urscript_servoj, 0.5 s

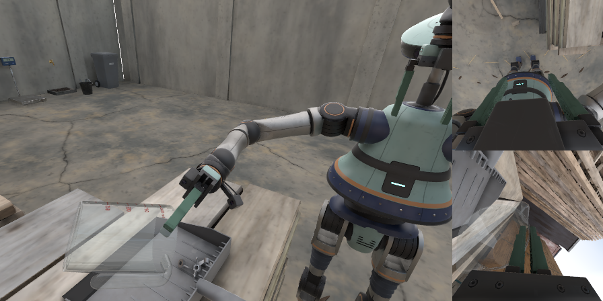R joints 63 61 -57 79 -140 11 -83, 702 -407 1234, 99 12 -3, -3 49 87, 7. L joints 154 -2 -102 69 -25 103 -109, 280 -52 1388, 0 0 -100, 0 -100 0, 80. Torso joints 448. Camera 926 -199 1526, -80 -40 -45, -47 88 5
servoj([1.1068, 1.0689, -0.9938, 1.3814, -2.4515, 0.1860, -1.4474]) # right
rq_move(233) # right
servoj([2.6917, -0.0279, -1.7807, 1.2021, -0.4443, 1.7891, -1.9055]) # left
rq_move(0) # left
set_torso([0.448])

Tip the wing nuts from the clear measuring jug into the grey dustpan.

servoj([1.1211, 1.1430, -1.1127, 1.3844, -2.4428, -0.0937, -1.5073]) # right
rq_move(255) # right
